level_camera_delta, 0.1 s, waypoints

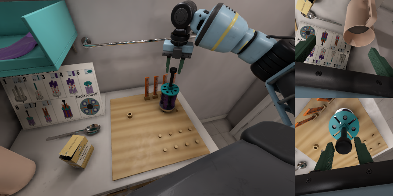R 119 282 460, -1 100 1, 97 1 -23, 42. L -421 199 36, -16 90 39, -93 -1 -37, 110. Base. Camera 560, 0 71 70, 100 0 0

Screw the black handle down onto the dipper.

R501499500501469500500 L500501500500500499500 B500500500
